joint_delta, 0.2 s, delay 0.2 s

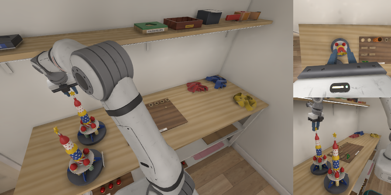R joints -29 25 84 -16 55 32, 635 263 1167, 36 -6 -93, 6 -99 9, 30. Torso joints 547. Camera 0 115 1586, 68 -31 -66, -42 -91 0

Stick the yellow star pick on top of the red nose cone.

R500501502500497500499
